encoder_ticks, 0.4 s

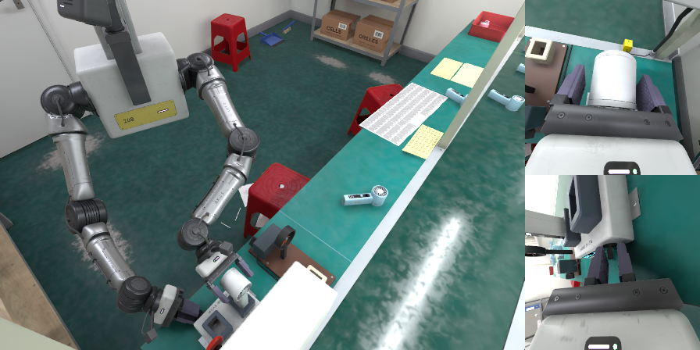R joints 48 11 -35 52 79 -43 -3, 738 -71 32, 53 72 -45, 27 -65 -71, 18. L joints 76 6 -84 59 14 -76 -94, 768 62 169, 81 34 -47, 38 -92 0, 78. Torso joints 254. Base. Camera 1056 4 932, -59 28 -75, 44 90 -1
2591,2170,1653,2640,2948,1557,2019,18,2916,2116,1094,2719,2209,1189,974,78,254,0,0,2048

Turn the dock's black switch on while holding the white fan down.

2547,2268,1640,2808,2933,1534,2126,18,2944,2148,1094,2884,2233,1054,996,78,253,0,0,2048
